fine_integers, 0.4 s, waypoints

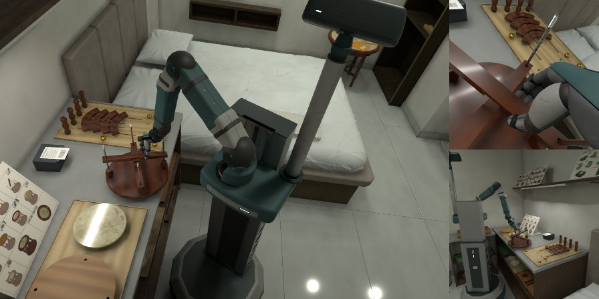R 24 -482 936, 32 2 -95, -53 -83 -19, 29, tips 15 23 125, 25 67 126, 7 66 125. Base. Camera 759 291 2048, -63 -31 -71, -53 84 11
2445,-48228,93606,-28623,8771,-4551,2920,1538,2265,12480,2513,6723,12580,695,6647,12539,0,0,0

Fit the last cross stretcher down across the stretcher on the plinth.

2534,-48214,93562,-28574,8871,-4631,3273,1521,2209,12420,2400,7048,12574,676,6987,12525,3,0,1
